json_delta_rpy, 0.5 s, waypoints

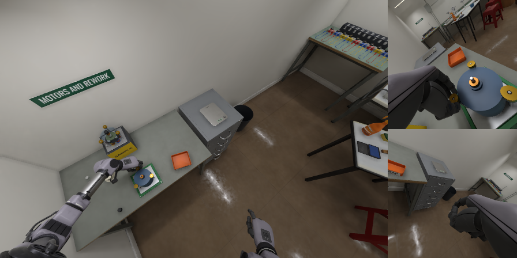R 231 -250 246, 0 0 -100, 100 0 0, 0, tips 32 78 94, 26 110 121, 5 41 64, -11 37 59, -27 36 54. L 319 445 105, -1 0 -100, -75 66 1, 17, tips 15 -31 124, 22 -63 125, 5 -62 125, -11 -40 59, -27 -38 54. Base. Camera 223 21 1018, 47 15 -87, 31 -95 0

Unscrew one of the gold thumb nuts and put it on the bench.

{"right": {"position": {"x": 0.4, "y": 0.5, "z": 0.0}, "rotation": {"roll": -0.1, "pitch": -0.1, "yaw": 0.0}, "thumb": {"thumb_x": 0.0, "thumb_y": -0.1, "thumb_z": 0.0}, "index": {"index_x": 0.1, "index_y": -0.1, "index_z": -0.3}, "middle": {"middle_x": 0.0, "middle_y": -0.5, "middle_z": 0.4}, "ring": {"ring_x": 0.1, "ring_y": 0.5, "ring_z": -0.3}, "little": {"little_x": 0.3, "little_y": 0.1, "little_z": -0.1}}, "left": {"position": {"x": 2.0, "y": -1.1, "z": 1.1}, "rotation": {"roll": 0.3, "pitch": -0.6, "yaw": 49.7}, "grip": 0.02, "thumb": {"thumb_x": 1.6, "thumb_y": -16.5, "thumb_z": -5.4}, "index": {"index_x": -1.0, "index_y": 8.6, "index_z": -2.8}, "middle": {"middle_x": 0.0, "middle_y": 8.2, "middle_z": -3.5}, "ring": {"ring_x": 0.0, "ring_y": -1.0, "ring_z": -2.5}, "little": {"little_x": -0.2, "little_y": -1.8, "little_z": -3.4}}}
